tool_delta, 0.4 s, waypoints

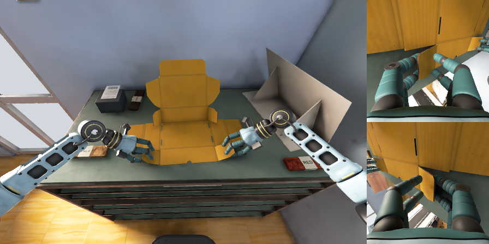R 187 523 319, -64 77 -6, 77 64 6, 18, tips 19 -18 131, 19 17 131, -19 17 131, -19 -17 131. L -142 524 294, 64 77 5, 77 -64 7, 19, tips 19 18 131, 19 -17 131, -19 -17 131, -19 16 131. Base. Head 0 48. Camera 1363, 0 74 67, 100 0 0

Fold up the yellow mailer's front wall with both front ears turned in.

R500498502500500500502t500500500i500501500m500501500r500499500 L500502502500500500501t500501500i500499500m500499500r500501500 B500500500
